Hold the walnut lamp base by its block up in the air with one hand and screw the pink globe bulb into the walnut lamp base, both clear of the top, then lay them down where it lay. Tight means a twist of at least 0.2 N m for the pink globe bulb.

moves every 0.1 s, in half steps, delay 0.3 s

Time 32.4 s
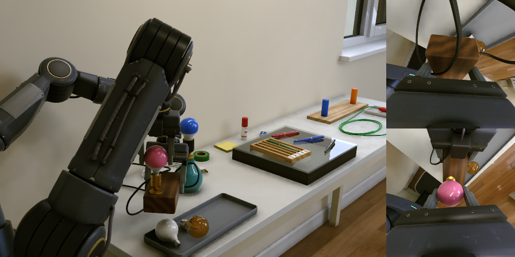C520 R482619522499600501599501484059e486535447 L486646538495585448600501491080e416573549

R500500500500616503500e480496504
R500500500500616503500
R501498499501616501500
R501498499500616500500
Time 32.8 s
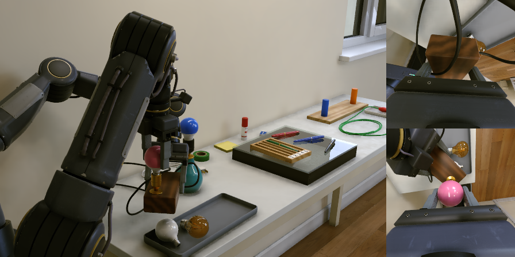C520 R482619522499600501549501413059e480533448 L486646538495585448600501492080e416573549

R501498499500618500500
R501500499501612501511
R500500497501580501500
R500500497500548500500
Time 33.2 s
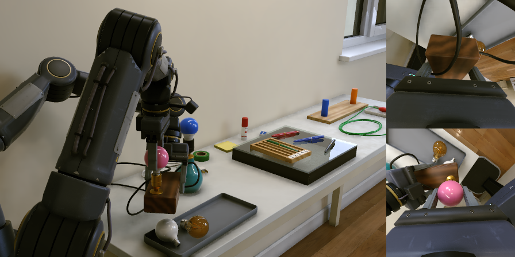C520 R482619522499600501463501407059e474532449 L486646538495585448600501492080e416573549

R500498497500522500500
R499498499
hold
hold
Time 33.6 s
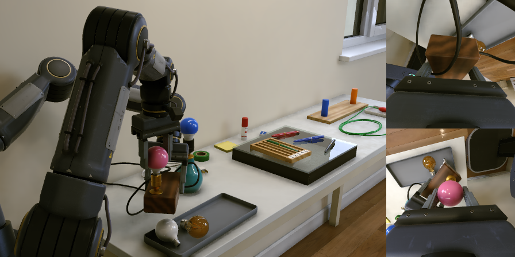C520 R482619522499600502421500439069e470531449 L486646538495586449600501491080e416573549

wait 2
R499500496500464500500
R500500497500424497500
R500498497500402497500
R499498499501392499500
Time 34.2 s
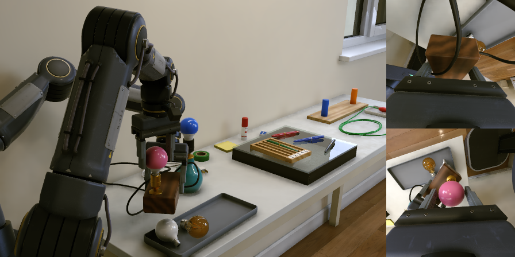C520 R482619522499600502423500436070e471531449 L486646538495586449600500491080e416573549

R499498499501384499500
R500498497501382499500
R500498497501386499500
R500498497500384497500
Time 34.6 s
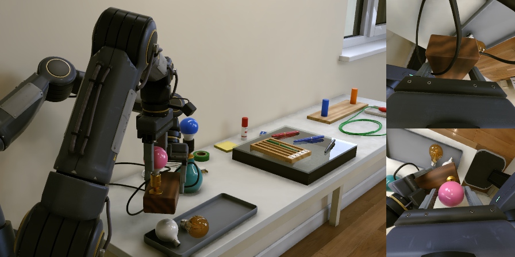C520 R482619522499600502489502401070e477532448 L486646538495586449600500491080e416573549

R497498497500382497500e537514499
R497500497501384499500
R500500497501384499500
R499500499500382497500
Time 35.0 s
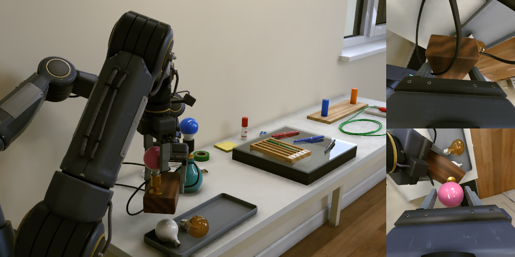C520 R482619522499600501570502429070e484535447 L486646538495586449600500491080e416573549

R499498499500386497500
R499498499501384499500
R500498497501386499500
R500500497501384499500
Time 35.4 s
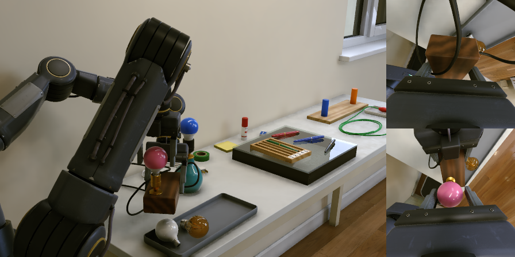C520 R482619522499600501598501521070e490538447 L486646538495586449600500491080e416573549

R497500497501384499500
R499500499501386499500
R499498499503384497500
R500498497503382497500e530526503
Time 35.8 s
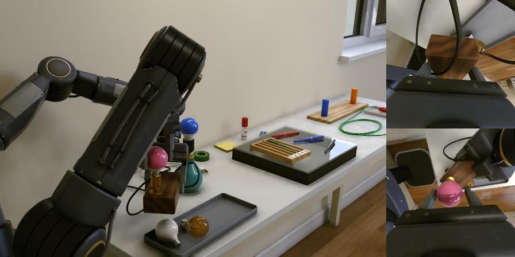C520 R482619522499600501555500583070e496541447 L486646538495586449600500491080e416573549

R499498496500384497500
R499500499500390497487
R497500500501418499500
R500498497501452499500
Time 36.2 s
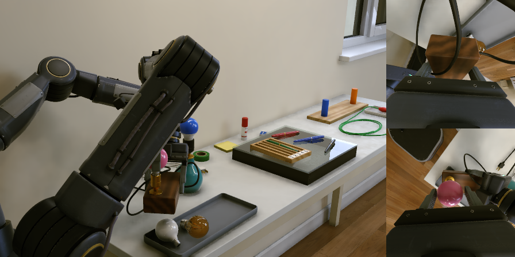C520 R482619522499600502470498595070e502546447 L486646538495586449600500491080e416573549

R500498497500478500500
R499498499500494500500
R499498499500500500496
hold
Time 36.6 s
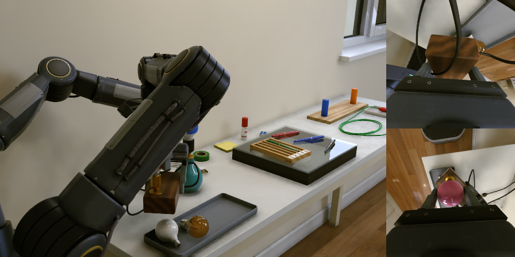C520 R482619522499600501426498567059e504548447 L486646538495586449600500491080e416573549

hold
hold
R499500499500536500500
R499500499500576500500
R497498497499598501500
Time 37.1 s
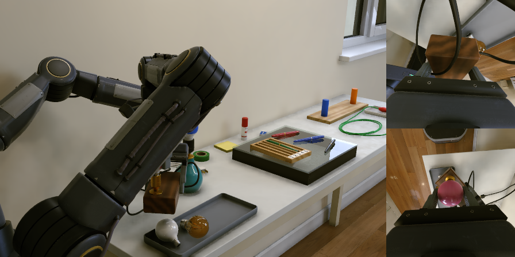C520 R482619522499600501425498567058e504548447 L486646538495586449600500491080e416573549

R497498497500610503500
R499498499501614501500e482486500
R499498499499614501500
R499500499500614503500
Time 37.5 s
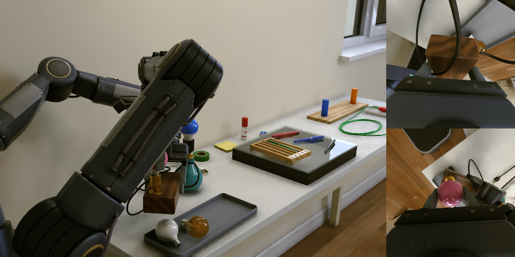C520 R482619522499600501497499600058e500544447 L486646538495586449600500491080e416573549

R499500499500616503500
R499498499499616501500
R499498499499618501500
R500500500499618501500
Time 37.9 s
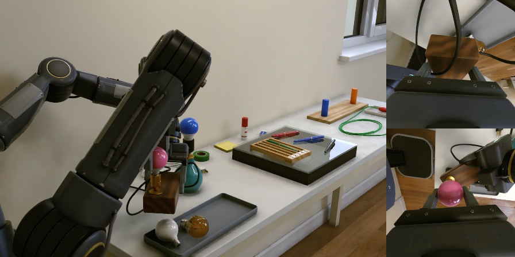C520 R482619522499600502575500566058e495540446 L486646538495585448600500491080e416573549

R500500500500616503500
R500500500500614503500
R499500499500618503500
R500500500500616503500
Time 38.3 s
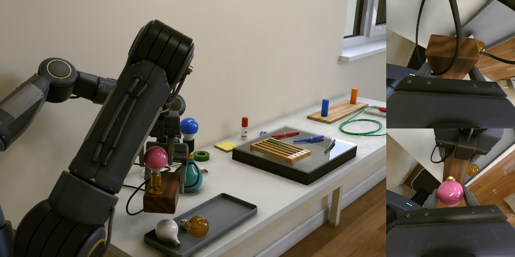C520 R482619522500600501600501494058e488536447 L486646538495585448600501492080e416573549

R500500500500614503500
R500498500500616503500e481494506
R500498500501614501500
R500500500501616501500
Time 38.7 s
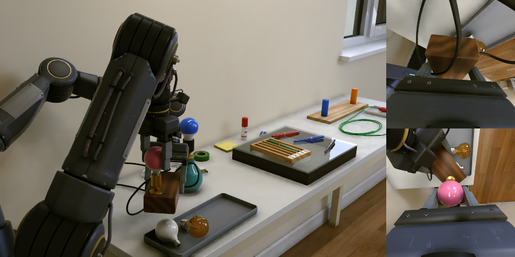C520 R482620522499600500558501419058e481534448 L486646538495585448600501492080e417573549

R500500500501616501500 L497496497500500497500
R501498499501616501500
R501498499500612500511
R501500499500580500500
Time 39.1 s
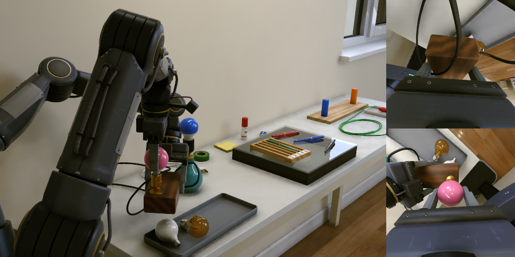C520 R482620522498600501463500407058e476532449 L486646538496586449600501492080e416573549

R501500499500548500500
R500500497500522500500
hold
hold
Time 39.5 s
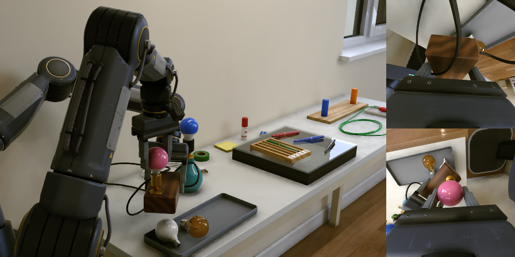C520 R482620522499600501421500439069e471531450 L486646538496586449600500492080e416573549

R500498497
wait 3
R499498499501464499500
R499498499501424499500
R500500497501402499500
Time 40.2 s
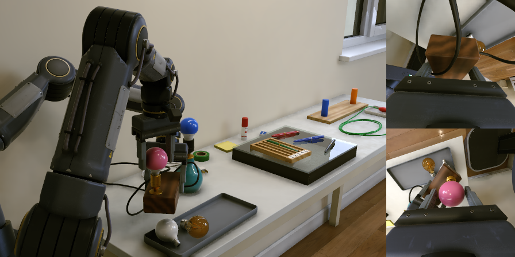C520 R482620522499600501421500439069e470531450 L486646538496586449600500492080e416572549

R500500497501390499500
R499498496500386497500
R497498497500384497500
R499498499501384499500
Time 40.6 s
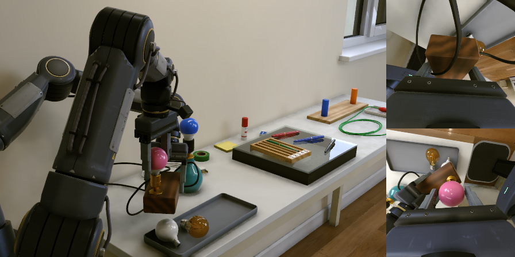C520 R482620522499600502478501402069e476532449 L486646538496586449600500492080e416572549

R500500497501386499500
R500500497501386499500e537514499
R499498499501384499500
R499498499501386499500
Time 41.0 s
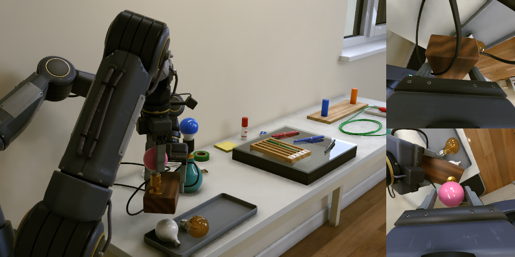C520 R482620522499600502553502415069e482534447 L486646538496586449600500492080e416572549

R497500497500386497500
R500500497500386497500
R500498497501382499500
R499498499501384499500
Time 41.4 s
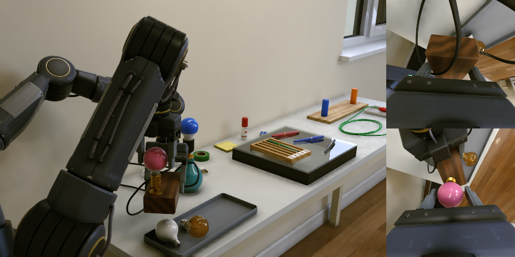C520 R482620522499600501599502487069e489537447 L486646538496586449600500492080e416572549

R497498497503384497500
R499500499501384499500
R500500497500384497500e532526503
R500498497501386499500
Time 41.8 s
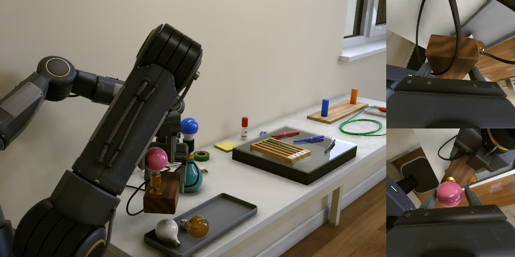C520 R482620522499600501573500569069e495540447 L486646538496586449600500492080e416572549

R497498497501384499500
R499498499503384497500
R499500499501392499487
R499500499501420499500
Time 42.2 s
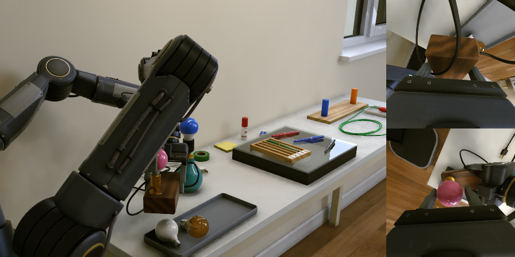C520 R482620522499600501481498598069e501545447 L486646538496586449600500492080e416572549

R500498497501452499500
R497498497500476500500
hold
hold
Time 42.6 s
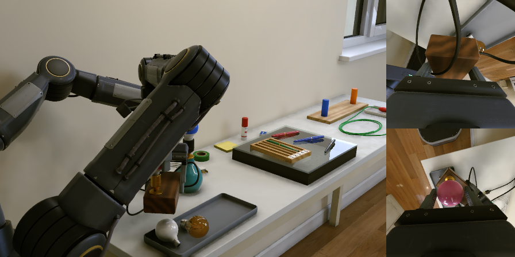C520 R482620522499600502430498571069e504548447 L486646538496586449600500492080e416572549

hold
R500500497500502500496
hold
hold
R499498499500536500504
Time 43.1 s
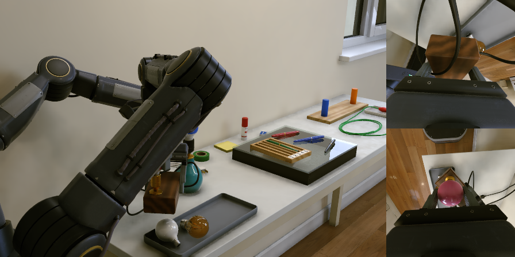C520 R482620522499600501425498566058e505548447 L486646538496586449600500492080e416572549

R499498499500576500500
R499500499499596501500
R499500499499610501500e480486502
R499500499499614501500
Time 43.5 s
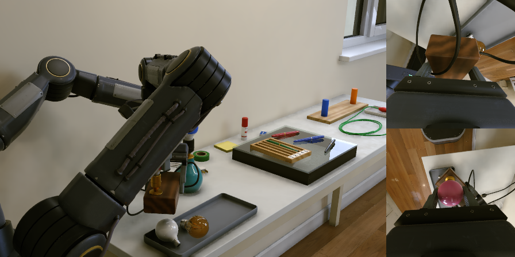C520 R482620522499600502446498584058e503546447 L486646538496586449600500492080e416572549

R499500499499614501500
R499498499499614501500
R499500499499614501500
R499500499500614503500
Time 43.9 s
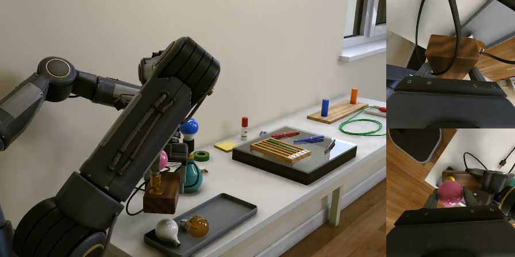C520 R482620522499600501519499598058e498542447 L486646538496585448600500492080e416573549

R499500499500616503500
R499500499498616504500
R497500500498614504500
R499500501500616503500e480494507
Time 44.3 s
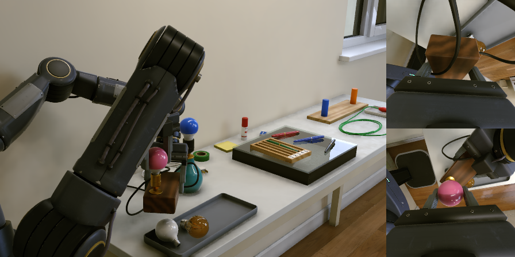C520 R482620522500600502592500538058e491538446 L486646538495585448600501492080e416573549

R499500501500616503500
R500500500501618504500
R500500500501614504500
R500500500501614504500
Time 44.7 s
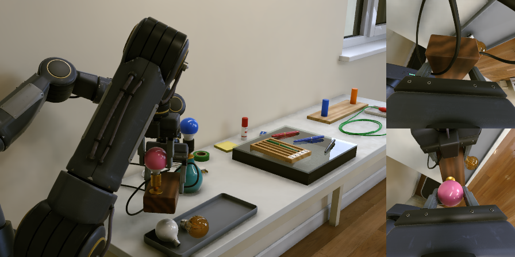C520 R482620522500600501588500453058e485535447 L486646538495585448600502492080e416573549

R500500500503614503500
R500498500501606501500
R501498501501596501500
R501498501503590500500
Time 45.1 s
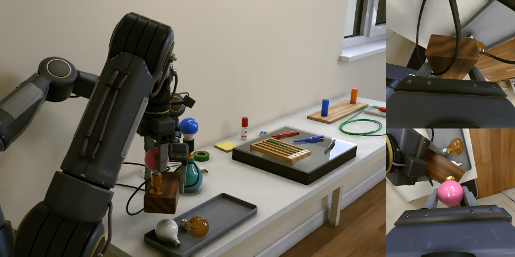C520 R482620522499600500531500405058e479533448 L486646538495586449600501493080e416573548

R503500500503580500500
R501500499500572500500
R501500499500566500500
R500500500500558500500
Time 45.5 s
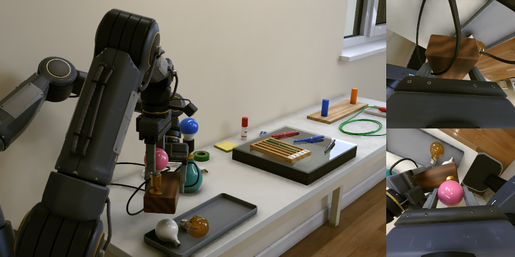C520 R482620522499600501456501410059e474532449 L486646538495586449600500491080e416573549

R499500499501546501500
R500500500501528499500
hold
R499500501500504500500
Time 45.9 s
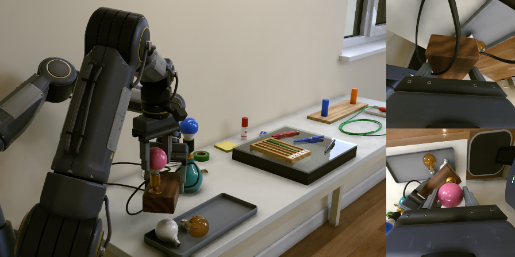C520 R482620522499600501424500435058e471531450 L486646538495585448600500490080e416573549

hold
R500500500
R500500500501502499522
hold
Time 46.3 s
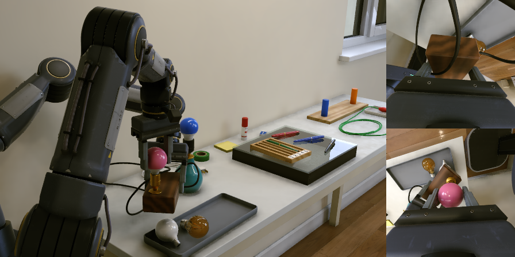C520 R482620522499600501421500439058e470531450 L486646538495585448600500490080e416573549

hold
hold
hold
hold
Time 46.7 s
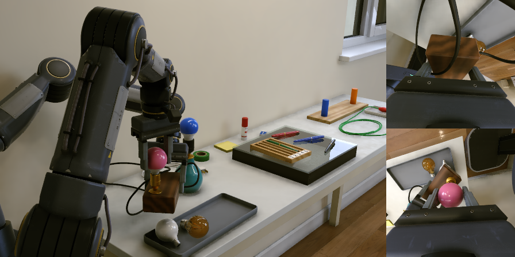C520 R482620522499600501421500439065e470531450 L486646538495585448600500491080e416573549

R499494496
R500478494
R505458490
R516440475
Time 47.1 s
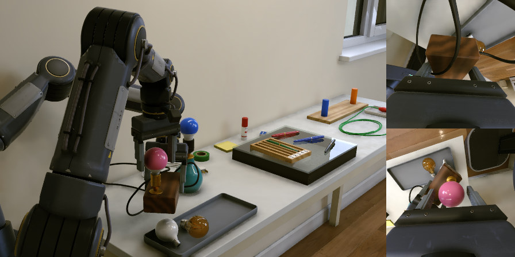C520 R482619522499600501420500439080e470531450 L486646538496586449600500492080e416572549

R528430456 L497496500500502500500
R542440439 L490498504500508500500
R553456424 L478500511499516501500
R554472423 L466506522499524501500
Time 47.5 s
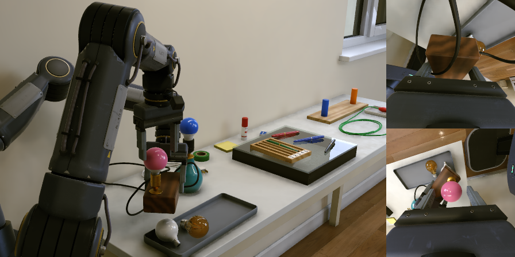C520 R487606516499600502421501439080e471528442 L485646538495586449600500490080e416573549

R551484425 L456512528500532500500
R543494437499500501500 L454520530500536500500
R536498447 L454530530500538500500
R526500461 L459540526500538500500
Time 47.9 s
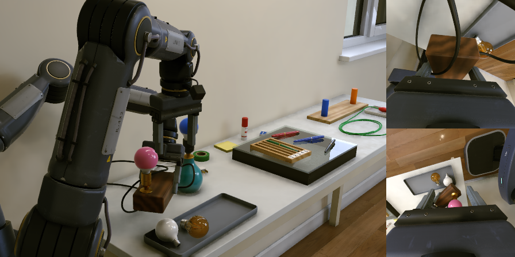C520 R497602501499600502421501439080e474524427 L479648542486586450596500473080e415575550

R516500473 L465544521500536500500
R510500484 L475546514499524501500
R503500492 L487542509499510501500
R502498496 L491538505
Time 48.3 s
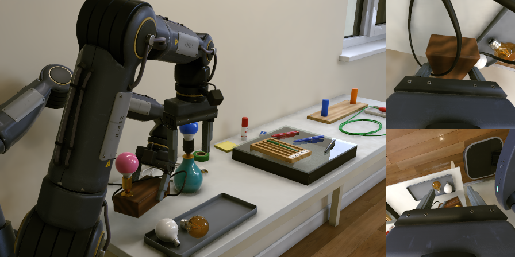C520 R503602492499600502420500439080e476524420 L470657549473586457585500447080e416580551

L496530501
L497524500
L497518500
L499512499500500500500
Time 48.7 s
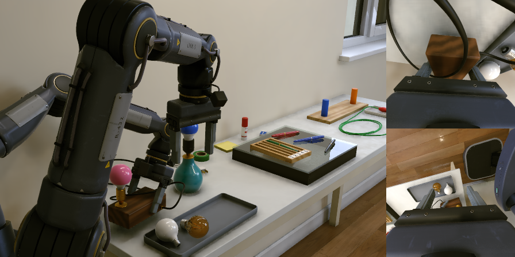C520 R504602492499600501421500439080e476524420 L468666550470586457582500443080e417585552

L499510499
L499506499
L499500499
L499498499
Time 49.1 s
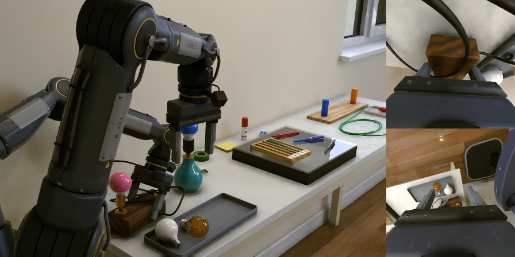C520 R504602492499600501421500439080e476524420 L468671550471586458582500443080e418587553

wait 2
L497500497500500500518
hold
L499500499
L499500499
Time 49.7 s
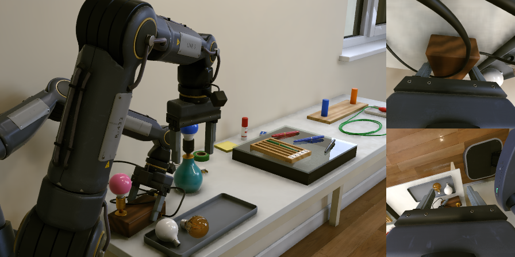C520 R504602492499600501421500439080e476524420 L468671550471586458582500443080e418587553

hold
hold
L499494499500500500512
L500486500
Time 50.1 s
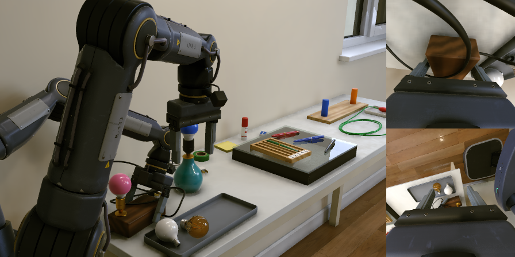C520 R504602492499600501421500439080e476524420 L468671550471586458582500443098e418587553

L501472501
L503454503
L503438503
L503424503
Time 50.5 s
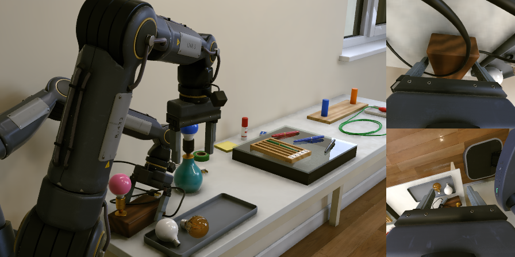C520 R504602492499600501421500439080e476524420 L468668551471586458582500443110e417586552

L500416500
L499412499
L499422499
L499446499
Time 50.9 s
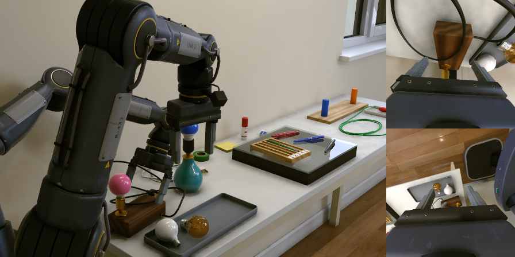C520 R504602492499600501421500439080e476524420 L469650551471586458582500443110e416578551

L499470499
L499488499
hold
hold
